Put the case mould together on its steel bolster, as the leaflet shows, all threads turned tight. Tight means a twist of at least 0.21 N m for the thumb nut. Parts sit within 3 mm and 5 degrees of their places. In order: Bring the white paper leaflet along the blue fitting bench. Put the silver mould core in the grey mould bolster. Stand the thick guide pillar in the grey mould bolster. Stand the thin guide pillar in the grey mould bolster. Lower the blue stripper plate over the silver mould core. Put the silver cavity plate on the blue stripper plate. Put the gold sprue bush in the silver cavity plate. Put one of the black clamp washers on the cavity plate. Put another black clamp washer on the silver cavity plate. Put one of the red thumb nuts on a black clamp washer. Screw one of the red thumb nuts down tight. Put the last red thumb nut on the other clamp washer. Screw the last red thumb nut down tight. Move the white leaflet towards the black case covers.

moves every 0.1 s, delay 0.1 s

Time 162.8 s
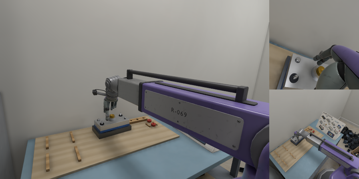C514 R467583450494600498476501597083t515498622i524597621m507595623r491532578l482532570e496533405

R549499521501493499500t500511500i500489501m500489500
R549499521501493499500t500509500i500494500m500495500
R549499521501493499500t500507500i500496500m500496500
R549499521500493498500t499500500i500499500m500499500
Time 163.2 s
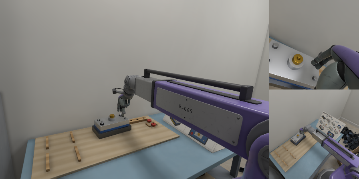C514 R488583459495600498466500594057t516511622i524584623m507582623r491532578l482532570e514533412

R549499521500494498500t500500499i500496500m500495499r500499498l501500500
R549499521501494499500t500496500i500498500m500499500r500499500l500500501
R549499521501493499500t500501500i500498500
R549499521501493498500t500503500i500498500m499500500l500500501
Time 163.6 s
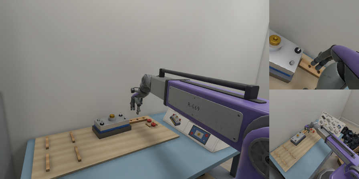C514 R508583468497600499457500590053t515512622i524581623m506579623r491531578l482532570e532532421

R548499521501493499500t500511499i500494500m500496499r500499497l501500498
R549501521501493499500t500502500i500499500m500501500r500500499l501500500
R549503521501493498500i500501500
R539514516501495499500i500503500r500501501
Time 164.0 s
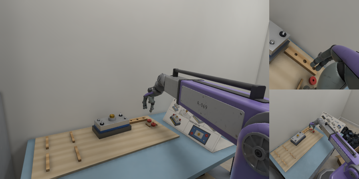C514 R528583477499600500447500585044t515519622i524577623m506577622r491531577l482532569e550533431

R523531509500497499500t500498500
R510540504
R504537501
R501524499
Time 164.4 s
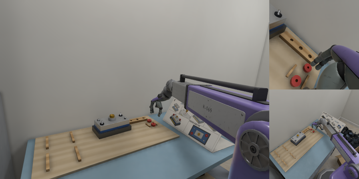C514 R539594482500600500442500582050t515515622i524580623m506580623r492531578l482532570e560542437

R500510498
hold
hold
hold
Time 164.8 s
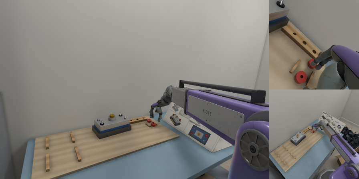C514 R539601482500600500443500582051t515515622i524580623m506580623r492532578l482532570e560548437

hold
hold
hold
R500499499
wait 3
R497508499t500504500i500496500m500497500
R494516498t500505500i500495500m500495500
R494519498i500495500m500495500
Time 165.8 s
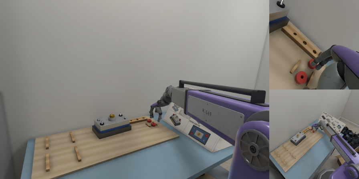C514 R539602482500600500443500582049t515515622i524580623m506580623r492532578l482532570e559548437

R497517498i500495500m500495500
R499513499i500495500m500495500
R500509499t500501500i500495500m500495500
R500504499t500504500i500495500m500495500
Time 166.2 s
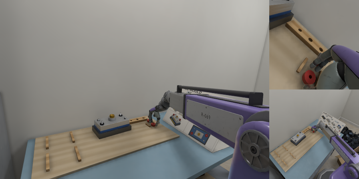C514 R537610482500600500443500582038t515520622i524573623m506573623r492532578l482532570e558555436

Rt500504500i500495500m500495500
Rt500505500i500495500m500495500
Rt500505500i500495500m500495500
Rt500505500i500495500m500495500
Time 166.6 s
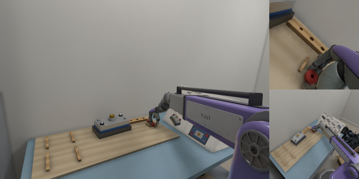C514 R537611482500600500443500582029t515524622i524567623m506567623r492532578l482532570e558556436

Rt500504499i500498499m500498499
Rt501512497i499494499m500495498r500499497l501500498
Rt502520493i499491497m500492496r500499496l501499496
Rt502522492i498489497m499490496r500499496l502499496
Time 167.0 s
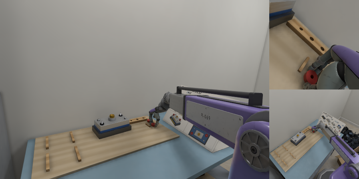C514 R537611482500600500443500582025t515525622i524565623m506565623r492531578l482532570e558556436

Rt502522493i498487497m499488496r500499496l502499496
Rr500499496l502500496
Rr500499496l501499496
Rr500499496l501499496
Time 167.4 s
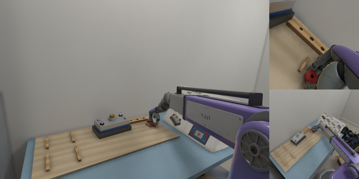C514 R537611482500600500443500582023t515526622i524565623m506564623r492530573l484531564e558556436

R501496499m500490496r500499496l500499496
R501490499
R501483500t502522492r500499496
R500476500
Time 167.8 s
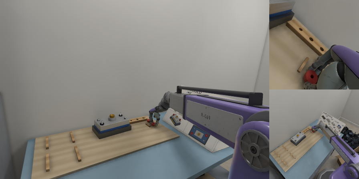C514 R537609482500600500443500582023t515526622i524564623m506564623r492529569l484530559e558555436

R498467499r500500496l500501499
R495457499
R488455499500495500500
R477463499500487501500r500500497l500501500
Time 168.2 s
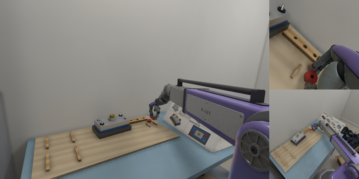C514 R536596482500600500443500582023t515526622i524564623m506564623r492528566l483530557e557543436

R465475499500478501500
R457487500500472500500
R451495500500469500500
R448498499500469500500
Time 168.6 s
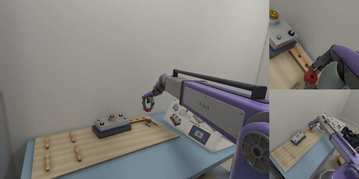C514 R522585482501600500422500563023t515526622i524564623m506564623r492528565l483531557e549534442

R446499499500469501500
R446499499499468501500
R448499500499469501500
R450499499500471501500
